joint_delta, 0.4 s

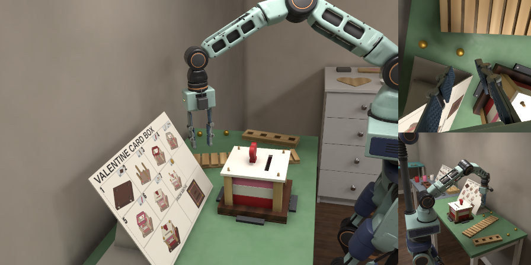R joints -3 53 32 72 -28 63 85, 601 217 963, 0 0 -100, -74 -67 0, 44. Torso joints 407. Base. Camera 125 1183 1464, 41 -82 -40, -90 -42 -6

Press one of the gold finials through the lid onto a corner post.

R508568529467438490352500 B500500500
